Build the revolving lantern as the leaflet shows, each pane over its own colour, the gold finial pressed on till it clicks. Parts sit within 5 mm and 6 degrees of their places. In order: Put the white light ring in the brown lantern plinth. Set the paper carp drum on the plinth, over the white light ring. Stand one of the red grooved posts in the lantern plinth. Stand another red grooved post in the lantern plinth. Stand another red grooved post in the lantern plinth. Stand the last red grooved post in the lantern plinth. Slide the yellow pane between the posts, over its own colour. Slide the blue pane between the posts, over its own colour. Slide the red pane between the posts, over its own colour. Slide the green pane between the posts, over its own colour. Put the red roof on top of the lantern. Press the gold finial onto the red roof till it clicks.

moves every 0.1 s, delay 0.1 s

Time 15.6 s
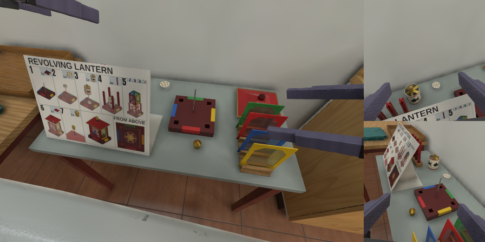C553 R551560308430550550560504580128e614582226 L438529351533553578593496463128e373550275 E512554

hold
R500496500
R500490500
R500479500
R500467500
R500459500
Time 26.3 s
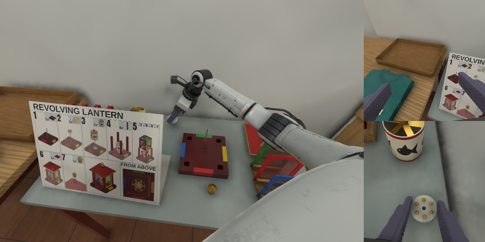C543 R486622391454587516532499595046e566572323 L376532277472553580594496535128e378553176 E470544

R503492499
hold
hold
R500493500
R501484498
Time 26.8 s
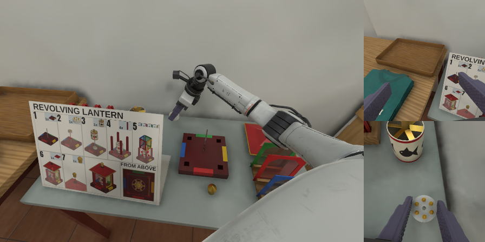C544 R487619390454588516532500595046e567571324 L376532277472553580594496535128e378553176 E470544

R506472492500501500500
R511465484e517495498
R517465476500501500500
R520468470499501500500
R522470466499501500500
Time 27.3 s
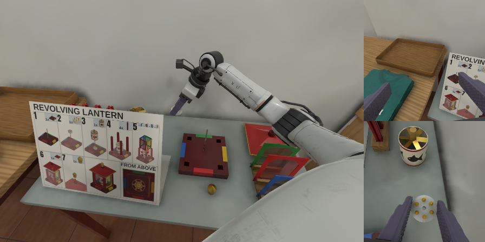C543 R493603382454587517534499594046e578568322 L376532277472553580594496535128e378553176 E470544

R523470465499501500500
R523470466499501500500
R522470466499501500500
R522471466499501500500
R523471466499501500500e525486489
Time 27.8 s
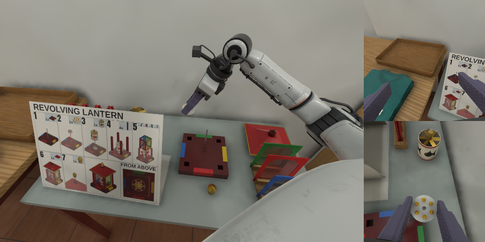C544 R505586364455587519537499593046e595561317 L376532277472553580594496535128e378553176 E470544

R523471465499501500500
R523476465499501500500
R520495470499502500500
R516514476e526496475
R509520486499501500500e513508482
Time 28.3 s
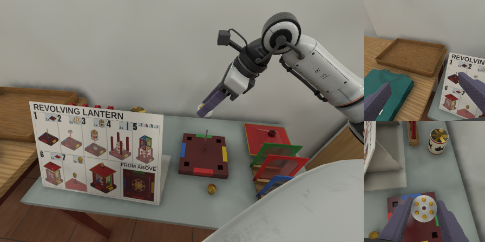C543 R517578347455587520540499592046e610554307 L376532277472553580594496535128e378554176 E470544

R504517495
R501510499
R500505500
hold
hold
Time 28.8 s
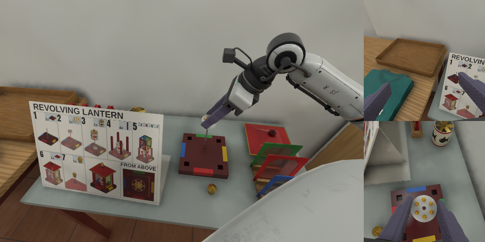C543 R519584344455587520540500592046e611557304 L376532277472553580594496535128e378553176 E470544

hold
R500506500
R499512499499501500500
R499514499
R500512500
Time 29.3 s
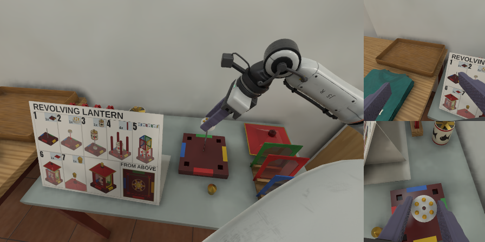C544 R518588344456587519541501591046e611559303 L376532277472553580594496535128e378553176 E470544

R500510500
R500509500
R500508500
R500507500
hold
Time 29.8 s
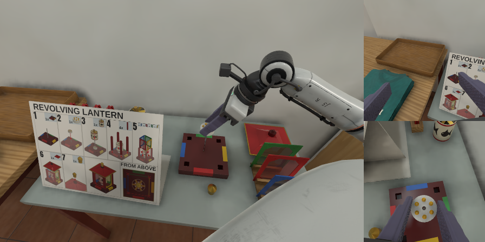C543 R518593344455587519541501591046e612561301 L376532277472553580594496535128e378553176 E470544

R500501500
hold
hold
R500508500
R500518500
R500530500501500500500
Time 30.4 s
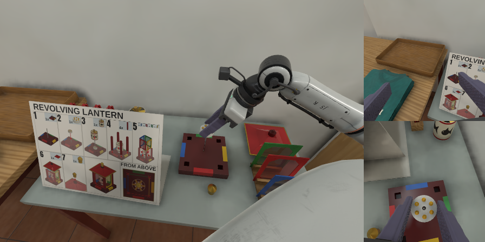C543 R518597344456587519541501591046e612562299 L376532277472553580594496535128e378553176 E470544

R500539500
R500544500
R500543500
R500534500
R501523500
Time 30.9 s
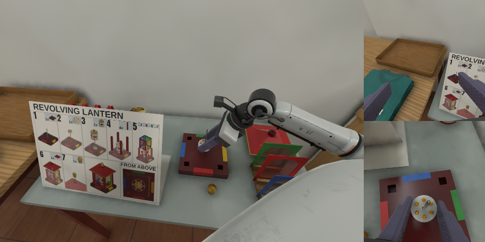C544 R518618344455587520541500591046e612571292 L376532277472553580594496535128e378553176 E470544

R500516500
R500511500
R500506500
hold
hold
hold
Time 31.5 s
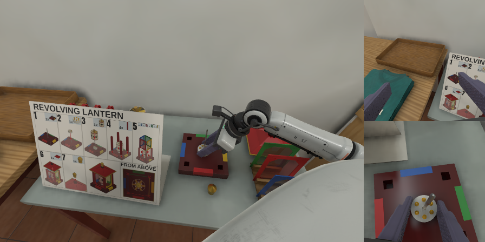C543 R518623344455587520541500591046e611572290 L376532277472553580594496535128e378553176 E470544

R500501500500500500522
hold
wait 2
R500500500
hold
R501497499e500501498
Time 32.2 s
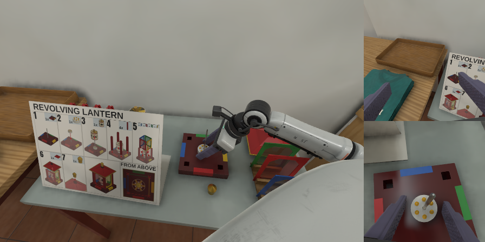C543 R518623344455587520541500591068e611572290 L376532277472553580594496535128e378553176 E470544

R504493498
R508487496
R514480495
R514478494
R510483495
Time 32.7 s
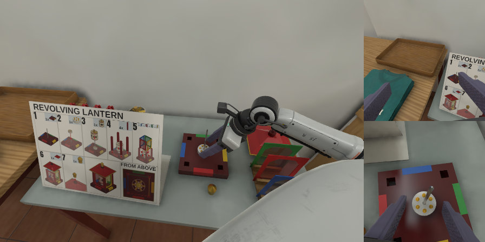C544 R523616343455587520541500591068e616568288 L376532277472553580594496535128e378553176 E470544

R505491497
R503497499
hold
hold
hold
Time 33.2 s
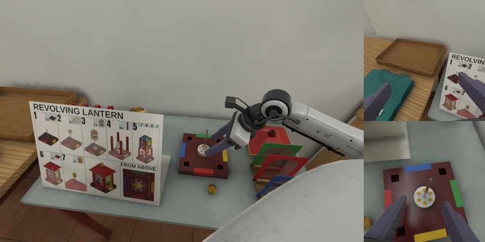C543 R525613341455587520541500591068e617567286 L376532277472553580594496535128e378553176 E470544

R500492501
R499482499
R499471493
R499465486
R497475482
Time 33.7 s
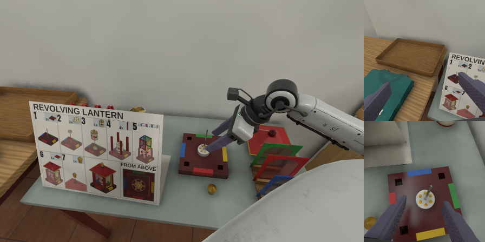C544 R525601338455587520541500591068e617564289 L376532277472553580594496535128e378553176 E470544

R495490482
R494502488
R493507495
R494507499
R496505500
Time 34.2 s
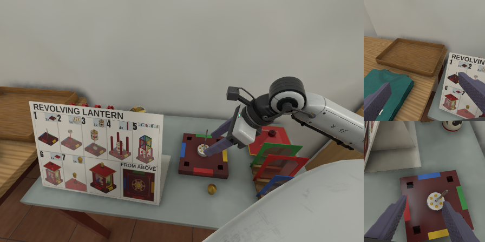C544 R522601333455587520541500591068e617563289 L376532277472553580594496535128e378553176 E470544

R498503500
hold
hold
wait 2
R499499502500500501500
R497499504499501501500e497504503
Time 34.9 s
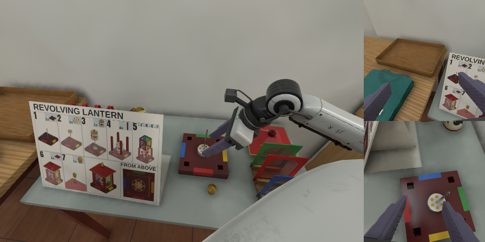C543 R521602333455587520541500591068e617564289 L376532277472553580594496535128e378553176 E470544

R496499507499502502500e495506504
R494498509499503503500e494508503
R493498511499503503500e492509505
R491497513498503504500e490511507
R489497514498503504500e488512508
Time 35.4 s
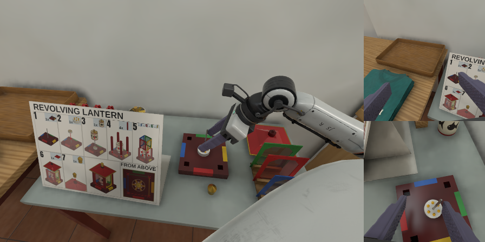C543 R517600339451585520545505589068e613568292 L376532277472553580594496535128e378553176 E470544

R486495515498503505500e485512510
R483494516497503505500e483512513
R480493517497503506500e481512515
R477491517497503506500e479511516
R474490516497502506500e476510518
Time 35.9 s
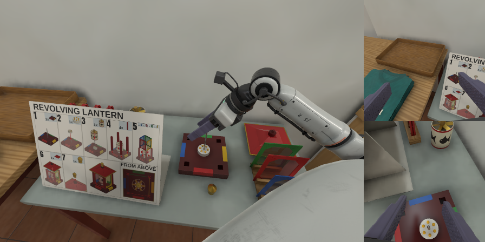C544 R508597347444581518549515586068e603574300 L376532277472553580594496535128e378553176 E470544

R471487515497501505500e473507521
R468485515498500505500e471504523
R467483514498499504500e470500524
R465481513498498504500e469497525
R464478511499498503500e468493525
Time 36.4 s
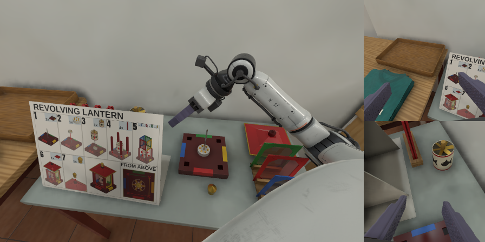C543 R490589355438577513547523585068e587576313 L376532277472553580594496535128e378553176 E470544

R463476509500497502500e467489525
R463473508501497501500e467484525
R465472507501497500500e468481523
R466471506502497500500e469478521
R468470504503497499500e470475519
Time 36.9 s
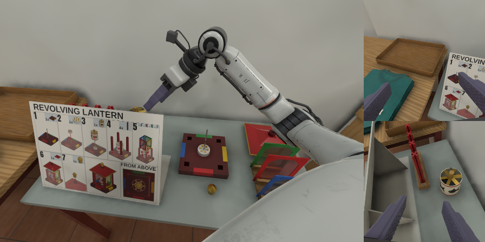C544 R470574359436577510541522588068e568566326 L376532277472553580594496535128e378553176 E470544

R471470503504497498500e472472517
R474470503504498497500e474470515
R477470502504499497500e476470512
R480471502505499497500e479471509
R483473502505499497500e482471507
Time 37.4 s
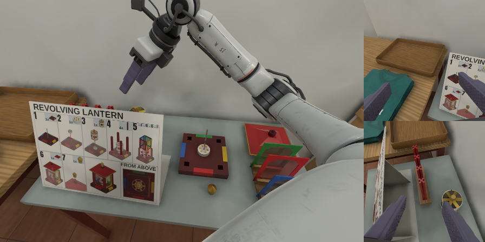C544 R457558360441579514539513591068e554550333 L376532277472553580594496535128e378553176 E470544

R485475502505500497500e484473505
R487477501505501497500e487476503
R490479501505501498500e490478502
R493482501504500498500e490482501
R495486501503500498500e494485500
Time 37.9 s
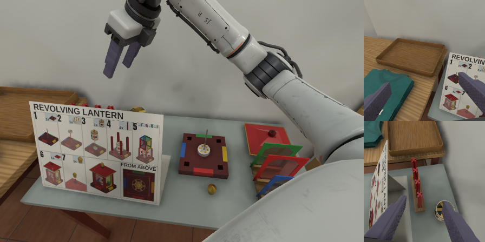C543 R450546361445581521540503592068e546537335 L376532277472553580594496535128e378553176 E470544

R496489501503501499500e495486501
R497492501
hold
hold
hold
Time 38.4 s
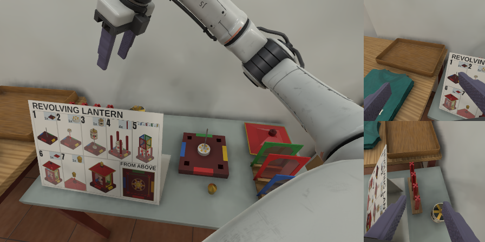C543 R449542361446581524541500591068e545532335 L376531277472553580594496535128e378552176 E470544

R500500500
hold
R500502501500500499470
R501508504
R501517508
R502530514
R502539518
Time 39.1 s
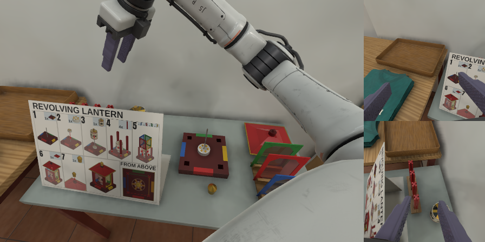C543 R449547364447581524541500591038e547536335 L376531277472553580594496535128e378552176 E470544

R502544520
R503545520
R503545521
R502545521
R502546521
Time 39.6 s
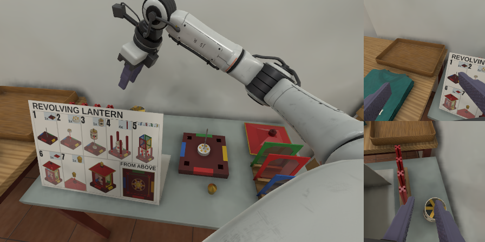C543 R450571375447581524541500591038e551547334 L376531277472553580594496535128e378552176 E470544

R503545521
R503542520
R502536517
R501526511
R501515506
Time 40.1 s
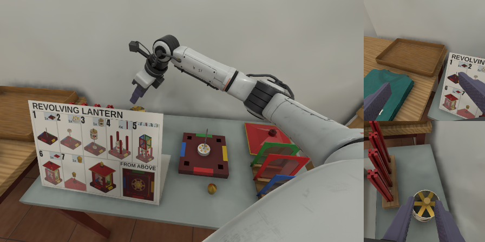C544 R452593385447581523541500591038e551555332 L376531277472553580594496535128e378552176 E470544

R501507503
hold
hold
R497504501
R494509502
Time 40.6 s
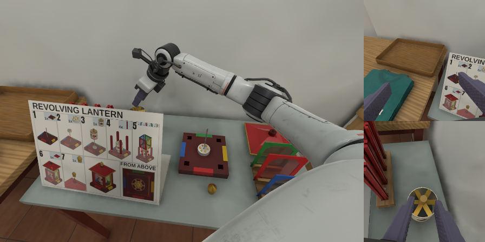C543 R452596386447581524541500591038e550556332 L376531277472553580594496535128e378552176 E470544

R490516503
R488519504
R490518504501500501500
R493515504
R495512503
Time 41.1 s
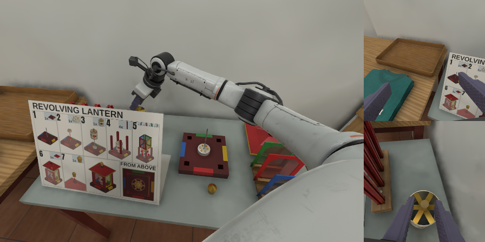C543 R447605388446581524540500591038e545559330 L376531277472553580594496535128e378552176 E470544

R495509502500500500500
R497505501
hold
hold
R500500500500500500473
hold
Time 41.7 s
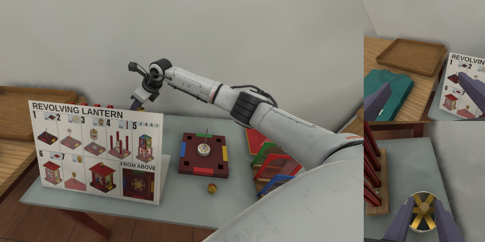C543 R445608389446581524540500591038e543559330 L376531277472553580594496535128e378552176 E470544

hold
hold
hold
hold
R500499500
R502494499
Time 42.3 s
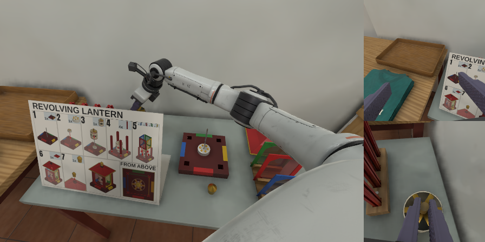C543 R445608389446581524540500591015e543559330 L376531277472553580594496535128e378552176 E470544

R504488498
R508481497
R509477496
R508479496
R505485497
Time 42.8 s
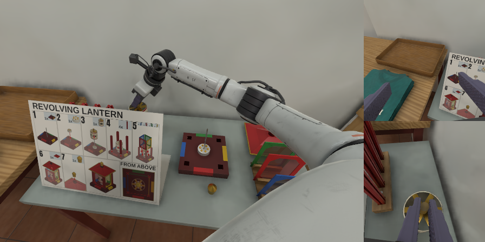C543 R448599387446581524540500591015e548556331 L376531277472553580594496535128e378552176 E470544

R503492499
hold
hold
hold
R502493499500499500500
R507485496
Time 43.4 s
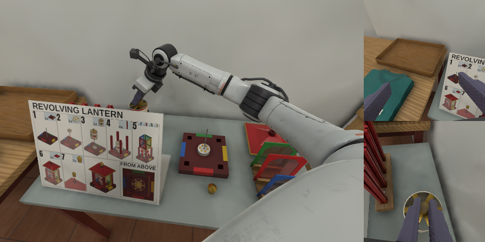C544 R449596387446581524540500592015e549555332 L376531277472553580594496535128e378552176 E470544

R521479489500498500500
R535478482500497500500
R543479478499496500500
R545479477499496500500
R545479477499496499500
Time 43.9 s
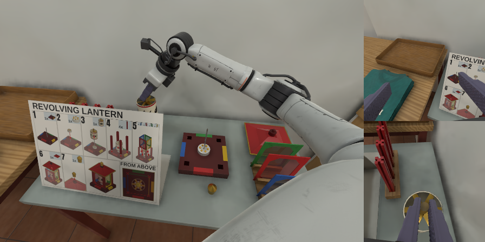C544 R465585379445580522536500593015e569553331 L376531277472553580594496535128e378552176 E470544

R545478476499496499500
R545478476499496500500
R545479476499496500500
R546479477499496499500
R545478477499496499500
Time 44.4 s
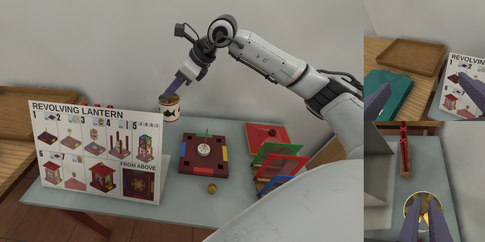C544 R489573367444581518530500595015e593546323 L376531277472553580594496535128e378552176 E470544

R545478476499496500500
R545478477500496500500
R545479477500496500500
R541481479499496499500
R528492485499497499500e523477473
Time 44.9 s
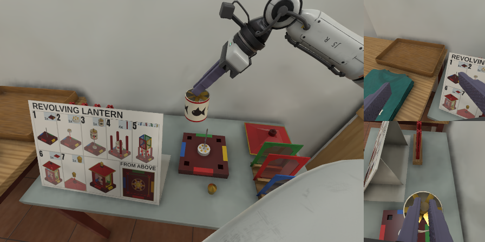C544 R514561354443581515523499597015e613534307 L376531277472553580594496535128e378552176 E470544

R515504492499498500500
R506507497
R502504499500499500500
hold
hold
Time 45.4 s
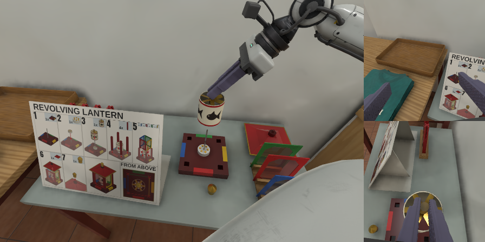C544 R520563351443581512520500598015e618530302 L376532277472553580594496535128e378553176 E470544

hold
R499502494
R498506488
R497518484
R497529484
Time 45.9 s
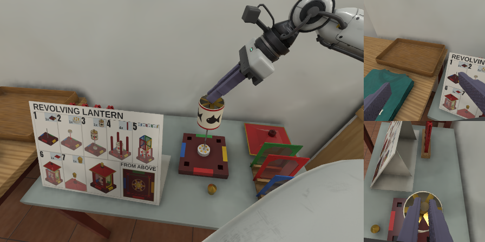C543 R519567347443581512520500598015e619528299 L376532277472553580594496535128e378553176 E470544

R498536489
R499537496
R500530500
R501522500
R500517500500501500500
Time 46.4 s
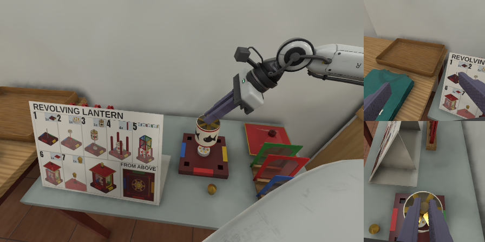C544 R518584344442581512520500598015e621526296 L376532277472553580594496535128e378553176 E470544

R500515500
R500516500
R500516500
R500514500
R500511500
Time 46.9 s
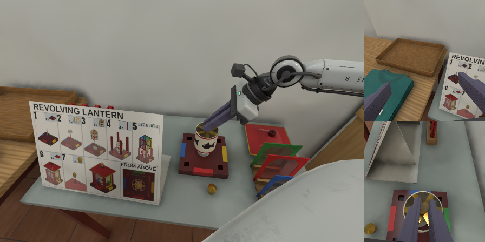C543 R518592344442581512521500598015e621526297 L376532277472553580594496535128e378553176 E470544

R500506500
hold
hold
R500500500500500500523
hold
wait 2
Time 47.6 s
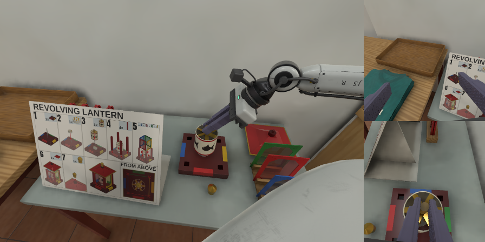C543 R518594344442581513521500598016e621527297 L376532277472553580594496535128e378553176 E470544

hold
hold
R501499500
R502493499
R504484499
R507471499500499501497
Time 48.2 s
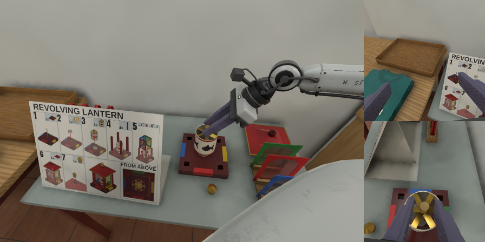C544 R519591344442581513521500598038e621525296 L376532277472553580594496535128e378553176 E470544

R506461499500499501497
R491463502500499503500
R473473506500499504500
R459487510500498505500
R452497512501498505500
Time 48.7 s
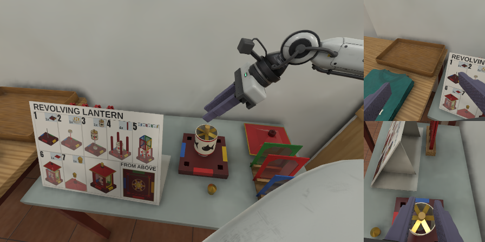C543 R513575345439578512519501598035e618531302 L376532277472553580594496535128e378553176 E470544

R448500513501499505500
R448500513501499504500
R449501512501499504500
R449501512501499505500
R449501512501498505500
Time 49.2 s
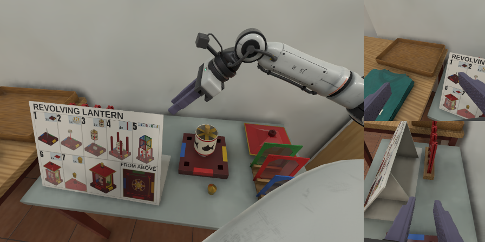C544 R485575352432573510516501599035e596550320 L376532277472553580594496535128e378553176 E470544

R449501513502498505500
R449501513502499505500
R449501512501499505500
R449501512501499505500
R450501513501499504500
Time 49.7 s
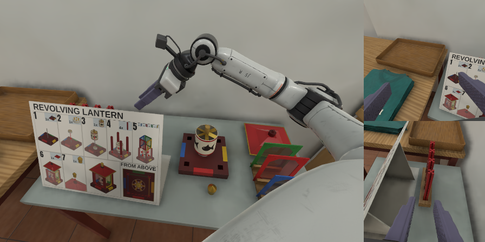C543 R457575358426567509513501599035e571557329 L376532277472553580594496535128e378553176 E470544

R452502513501499505500
R456504511501499505500
R471507508
R487510504501500502500
R497509502
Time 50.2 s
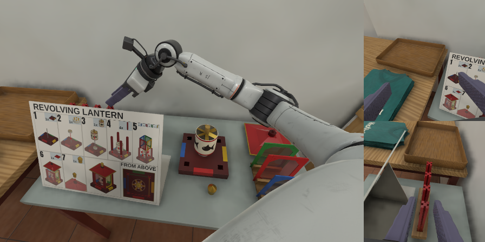C544 R436578363422562507510501599035e555560330 L376532277472553580594496535128e378553176 E470544

R500505501501500501500
hold
hold
hold
R497504501
R494509501
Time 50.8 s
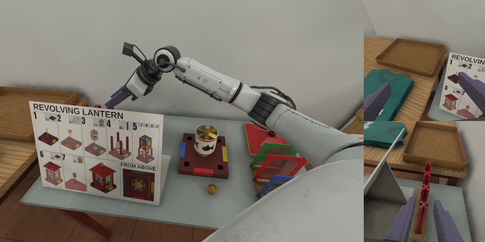C543 R435580363421561508510500599035e555561330 L376532277472553580594496535128e378553176 E470544

R491516501
R489519502
R489518502
R491515501
R494512501
